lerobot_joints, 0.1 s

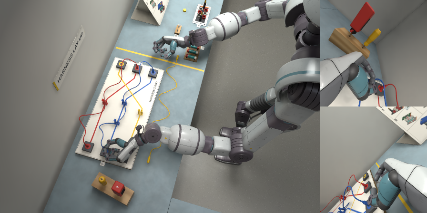R joints 26 41 -43 111 -3 -29 135, 667 -78 91, 43 85 -29, 85 -50 -20, 14, tips 24 34 133, 26 82 135, 9 54 93. L joints 21 13 8 91 -37 -44 141, 773 516 77, 97 4 -25, 9 -98 18, 0, tips 22 -48 134, 28 -63 136, 9 -56 78. Torso joints 545. Base. Camera 453 851 1495, 8 -41 -91, -96 -27 4
{"right_j1.pos": 26.0, "right_j2.pos": 41.2, "right_j3.pos": -42.5, "right_j4.pos": 110.5, "right_j5.pos": -3.2, "right_j6.pos": -29.5, "right_j7.pos": 135.4, "right_grip.pos": 11, "right_thumb_x.pos": 24.1, "right_thumb_y.pos": 34.1, "right_thumb_z.pos": 133.3, "right_index_x.pos": 25.7, "right_index_y.pos": 82.0, "right_index_z.pos": 135.1, "right_middle_x.pos": 8.7, "right_middle_y.pos": 54.2, "right_middle_z.pos": 93.0, "left_j1.pos": 20.9, "left_j2.pos": 13.2, "left_j3.pos": 7.6, "left_j4.pos": 90.7, "left_j5.pos": -37.0, "left_j6.pos": -44.2, "left_j7.pos": 140.9, "left_grip.pos": 0, "left_thumb_x.pos": 21.7, "left_thumb_y.pos": -47.6, "left_thumb_z.pos": 133.8, "left_index_x.pos": 27.8, "left_index_y.pos": -63.3, "left_index_z.pos": 136.4, "left_middle_x.pos": 9.0, "left_middle_y.pos": -55.6, "left_middle_z.pos": 78.3, "t1.pos": 545.1, "forward.pos": 0.0, "left.pos": 0.0, "turn_left.pos": 0.0}

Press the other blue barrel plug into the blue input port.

{"right_j1.pos": 26.2, "right_j2.pos": 41.2, "right_j3.pos": -42.6, "right_j4.pos": 110.5, "right_j5.pos": -3.2, "right_j6.pos": -29.6, "right_j7.pos": 135.3, "right_grip.pos": 11, "right_thumb_x.pos": 24.3, "right_thumb_y.pos": 34.0, "right_thumb_z.pos": 133.7, "right_index_x.pos": 25.9, "right_index_y.pos": 81.7, "right_index_z.pos": 135.1, "right_middle_x.pos": 8.7, "right_middle_y.pos": 54.2, "right_middle_z.pos": 93.1, "left_j1.pos": 20.9, "left_j2.pos": 13.1, "left_j3.pos": 7.7, "left_j4.pos": 90.0, "left_j5.pos": -37.5, "left_j6.pos": -43.7, "left_j7.pos": 141.3, "left_grip.pos": 0, "left_thumb_x.pos": 25.7, "left_thumb_y.pos": -57.6, "left_thumb_z.pos": 129.8, "left_index_x.pos": 29.8, "left_index_y.pos": -54.3, "left_index_z.pos": 130.4, "left_middle_x.pos": 9.0, "left_middle_y.pos": -55.8, "left_middle_z.pos": 79.0, "t1.pos": 544.7, "forward.pos": 0.0, "left.pos": 0.0, "turn_left.pos": 0.0}
